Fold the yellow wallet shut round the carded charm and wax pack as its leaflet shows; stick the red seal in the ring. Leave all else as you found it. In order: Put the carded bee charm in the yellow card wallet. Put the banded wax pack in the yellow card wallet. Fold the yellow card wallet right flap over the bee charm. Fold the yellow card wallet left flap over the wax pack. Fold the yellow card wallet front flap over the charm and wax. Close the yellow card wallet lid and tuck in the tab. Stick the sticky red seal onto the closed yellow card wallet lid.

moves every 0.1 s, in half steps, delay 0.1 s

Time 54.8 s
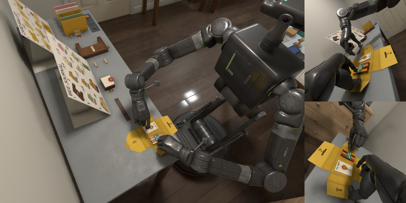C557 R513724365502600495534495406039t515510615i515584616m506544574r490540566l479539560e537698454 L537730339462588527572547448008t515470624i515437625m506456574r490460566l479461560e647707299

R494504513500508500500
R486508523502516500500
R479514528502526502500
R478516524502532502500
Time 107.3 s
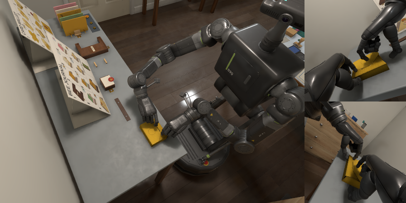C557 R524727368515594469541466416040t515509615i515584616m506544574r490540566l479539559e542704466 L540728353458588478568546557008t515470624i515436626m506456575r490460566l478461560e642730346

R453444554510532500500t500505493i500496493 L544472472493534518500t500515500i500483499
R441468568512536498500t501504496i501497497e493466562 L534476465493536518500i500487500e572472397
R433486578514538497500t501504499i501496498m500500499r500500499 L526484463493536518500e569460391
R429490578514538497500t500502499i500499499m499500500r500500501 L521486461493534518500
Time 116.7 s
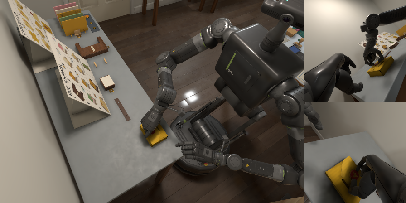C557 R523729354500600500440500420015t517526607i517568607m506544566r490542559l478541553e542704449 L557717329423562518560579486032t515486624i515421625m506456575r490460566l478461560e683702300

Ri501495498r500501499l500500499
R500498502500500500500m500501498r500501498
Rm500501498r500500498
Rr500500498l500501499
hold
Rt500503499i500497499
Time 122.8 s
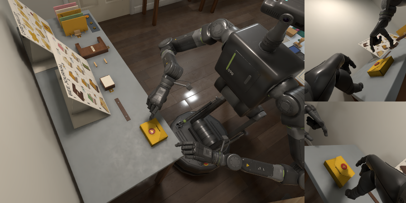C557 R527712374483594471451467419053t516500624i515594625m506543574r490540566l479539559e546704478 L557717329423562518560579486032t515486624i515421625m506456575r490460566l478461560e683702300

R516468574472490515500
R512478551480494512500t499499500
R506490523
hold
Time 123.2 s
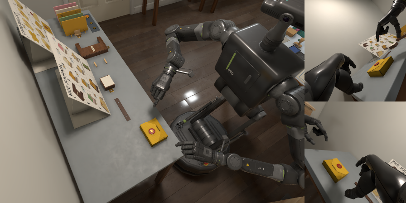C557 R530706386476586456459450424054t515499624i515594626m506543574r490540566l479539559e555697501 L557716329423562518560579486032t515486624i515421625m506456575r490460566l478461560e683702300

R498500498
hold
hold
hold
R498500498
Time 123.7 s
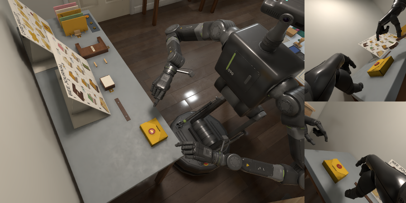C557 R530706386476586456459450424055t515499624i515594626m506543574r490540566l479539559e555697502 L557717329423562518560579486032t515486624i515421625m506456575r490460566l478461560e683702300

hold
hold
hold
hold
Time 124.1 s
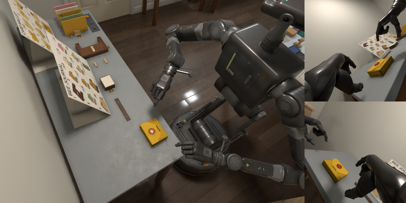C557 R530707385476586456459450424055t515499624i515594626m506543574r490540566l479539559e555697501 L557717329423562518560579486032t515486624i515421625m506456575r490460566l478461560e683702300

hold
hold
hold
hold
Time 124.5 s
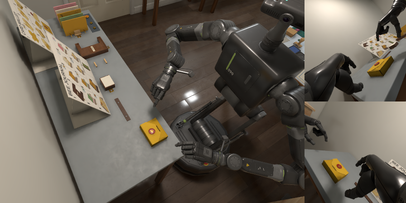C557 R530707385476586456459450424055t515499624i515594626m506543574r490540566l479539559e555697501 L557717329423562518560579486032t515486624i515421625m506456575r490460566l478461560e683702300

hold
hold
hold
hold
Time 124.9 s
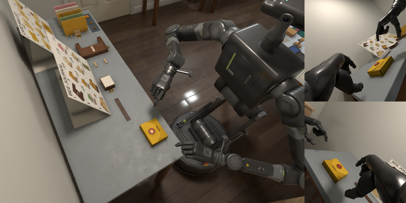C557 R530707385476586456459450424055t515499624i515594626m506543574r490540566l479539559e555697501 L557717329423562518560579486032t515486624i515421625m506456575r490460566l478461560e683702300

done
